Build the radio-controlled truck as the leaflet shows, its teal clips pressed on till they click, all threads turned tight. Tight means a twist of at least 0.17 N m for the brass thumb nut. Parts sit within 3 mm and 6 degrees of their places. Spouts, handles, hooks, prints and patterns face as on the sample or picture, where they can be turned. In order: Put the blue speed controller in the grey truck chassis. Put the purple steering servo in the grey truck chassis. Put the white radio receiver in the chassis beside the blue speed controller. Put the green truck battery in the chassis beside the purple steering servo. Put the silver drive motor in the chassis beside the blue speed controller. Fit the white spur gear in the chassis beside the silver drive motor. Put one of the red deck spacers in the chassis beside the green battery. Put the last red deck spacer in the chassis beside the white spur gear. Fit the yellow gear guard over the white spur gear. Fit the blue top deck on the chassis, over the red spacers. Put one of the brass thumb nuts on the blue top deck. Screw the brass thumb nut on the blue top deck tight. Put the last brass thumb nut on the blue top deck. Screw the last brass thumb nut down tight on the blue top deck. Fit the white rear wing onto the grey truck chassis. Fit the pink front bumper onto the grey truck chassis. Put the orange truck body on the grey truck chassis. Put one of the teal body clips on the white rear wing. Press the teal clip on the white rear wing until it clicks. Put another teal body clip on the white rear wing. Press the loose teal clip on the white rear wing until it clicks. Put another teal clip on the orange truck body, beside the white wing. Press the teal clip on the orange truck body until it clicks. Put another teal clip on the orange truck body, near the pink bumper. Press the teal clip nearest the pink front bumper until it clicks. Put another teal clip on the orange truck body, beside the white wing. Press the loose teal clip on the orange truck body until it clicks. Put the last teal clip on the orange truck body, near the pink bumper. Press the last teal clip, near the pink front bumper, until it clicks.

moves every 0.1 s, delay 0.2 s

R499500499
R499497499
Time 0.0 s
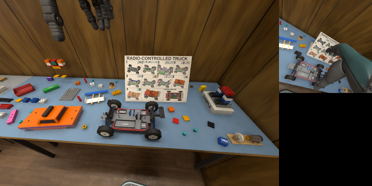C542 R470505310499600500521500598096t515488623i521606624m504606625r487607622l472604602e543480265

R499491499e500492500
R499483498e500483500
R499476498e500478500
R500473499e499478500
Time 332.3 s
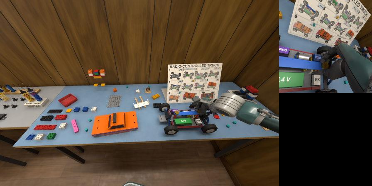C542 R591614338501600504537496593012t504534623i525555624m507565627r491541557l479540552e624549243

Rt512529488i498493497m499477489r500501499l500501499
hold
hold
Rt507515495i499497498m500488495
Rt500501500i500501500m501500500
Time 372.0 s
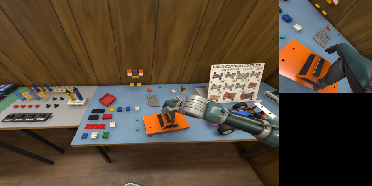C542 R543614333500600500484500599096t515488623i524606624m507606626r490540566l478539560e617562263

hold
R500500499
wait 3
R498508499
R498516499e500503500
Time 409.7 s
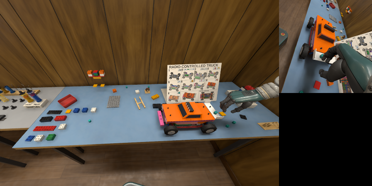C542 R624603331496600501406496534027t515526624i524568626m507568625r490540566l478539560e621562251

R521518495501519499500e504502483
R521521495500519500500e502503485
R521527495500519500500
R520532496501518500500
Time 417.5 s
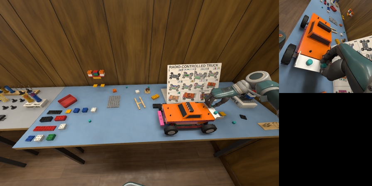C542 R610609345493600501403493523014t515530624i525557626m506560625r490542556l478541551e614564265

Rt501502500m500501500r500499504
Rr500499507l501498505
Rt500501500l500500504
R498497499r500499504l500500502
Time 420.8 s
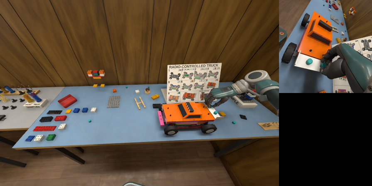C542 R611609345497600501403497522011t515533625i524560626m506559626r491540566l479539560e615564265

Rt501508498i499498499m500498499r499500499l500500499
Rt501513497i499497498m500497498r499500497l500500498
Rt501515496i499495498m500495498l501500497
Ri499494498r500500497
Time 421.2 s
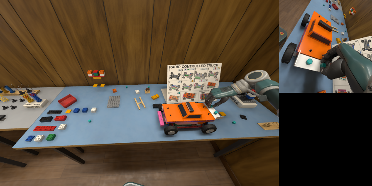C542 R611609345497600501403497522010t515534625i524558625m506558625r490540566l479539559e615564265

R498497499r500500497l501501497
hold
R498496499r500500497l500500498
Rr500500497l500500498
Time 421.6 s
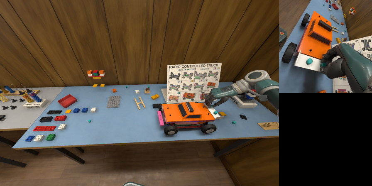C542 R611609345497600500403497522008t515535625i524558625m507558625r490540562l479539556e614564265

R498496499
Rr500501497l500501498
hold
hold
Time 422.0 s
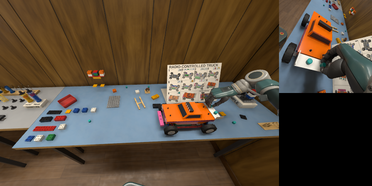C542 R610608345497600500403497522008t515535625i524558625m507558626r490540559l479540553e614564265

Rt501506498i499497499m500497499
R498497499t500499500i500499500m500499500r500499501l500500501
Ri500501500m500501500
R498497498t500499500i500502500m500502500
Rt500499500i500503500m500503500
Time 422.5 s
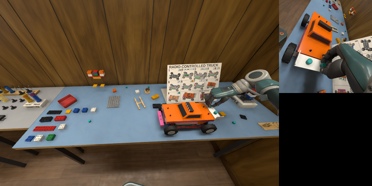C542 R610608345497600501403497522010t515534625i524559626m507558626r490541558l478540552e614564265

Rt500498500i500503500m500503500
Rt500492499i500508500m500508500r500500502l501499502
Rt500494500i500506500l501499504
Rt500496500r500501504
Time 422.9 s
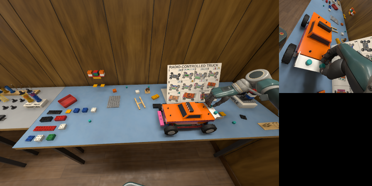C542 R610607345497600501403496522015t514531625i524561626m507561626r490540558l478540553e615563265

Rr500500504l500500504
Rr500500504l500500502
Rr500500502l500500502
Rr500500502
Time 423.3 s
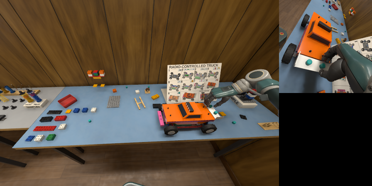C542 R611608345497600501403497522027t514526625i524567626m507568626r490540563l479539557e615563265

hold
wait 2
R498494499
R499486499
R501478499500501500500
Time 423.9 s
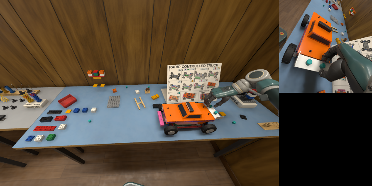C542 R611608345497600501403497522027t514526625i524567626m507568626r490540566l479539559e615563265

R504475498500504500500
R510482495500509500500
R518494493500515500500
R524506491500518500500
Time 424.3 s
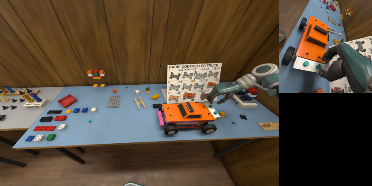C542 R612599345496600501403496526027t514526625i524567626m507568626r490540566l479539559e615561265

R525511492500520500500
R525513493500520500500e508501482
R525514494500520500500
R525514494501520500500
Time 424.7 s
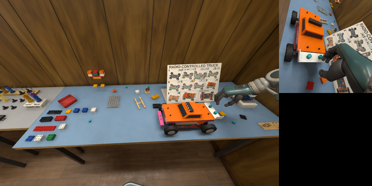C542 R622602342496600501414496550027t514526625i524567626m507568626r490540566l479539559e619561257

R525515493501520500500
R526515492501520499500
R526515493500520499500
R526516493500520500500
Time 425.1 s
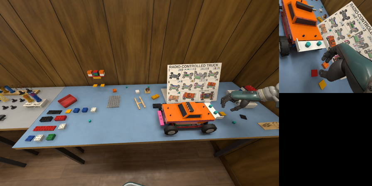C542 R634608340497600503432496573027t514526625i524567626m507568626r490540566l479539559e621562249

R526516493500520500500
R527518492500520499500
R526519493500520499500
R525524493501519500500
